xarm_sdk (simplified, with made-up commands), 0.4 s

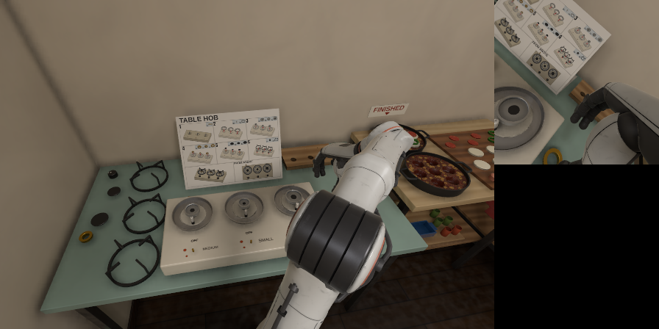R 543 -368 143, -1 0 -100, 99 15 0, 70, tips 21 21 177, 34 112 178, 9 112 178, -14 57 94, -30 56 85. Base. Camera 11 35 762, 73 -15 -67, -20 -98 0
arm.set_servo_cartesian([542.8, -368.4, 143.1, -179.7, -0.3, 98.4])
arm.set_gripper_position(436)
arm.move_thumb(21.1, 20.8, 176.6)
arm.move_index(33.9, 112.0, 178.1)
arm.move_middle(8.9, 112.0, 178.2)
arm.move_ring(-13.9, 57.2, 93.7)
arm.move_little(-30.5, 55.5, 84.8)
base.move(0.0, 0.0, 0.0)

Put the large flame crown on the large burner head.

arm.set_servo_cartesian([543.6, -466.4, 109.6, -180.1, 0.5, 89.6])
arm.set_gripper_position(438)
arm.move_thumb(21.2, 20.5, 176.6)
arm.move_index(33.8, 112.2, 178.1)
arm.move_ring(-13.9, 57.4, 93.1)
arm.move_little(-30.1, 55.6, 84.8)
base.move(0.0, -0.3, 0.0)
